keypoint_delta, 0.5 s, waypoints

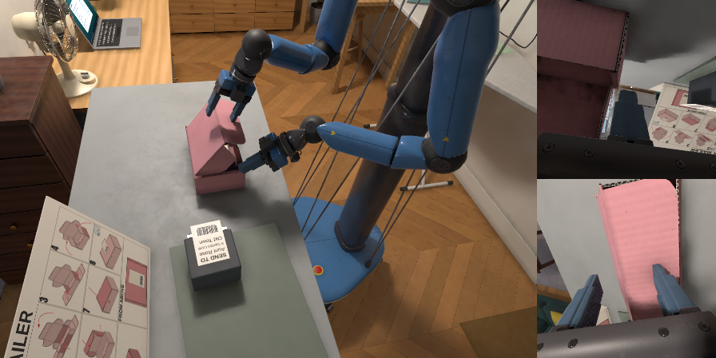R -93 629 776, -42 90 -10, 88 43 22, 65. L -21 721 654, -82 54 -18, 23 3 -97, 0. Base. Camera 833, 5 76 65, 100 -7 0

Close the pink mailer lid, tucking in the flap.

R500501500495497499503501501 L440503456509524574518517574 B500500500
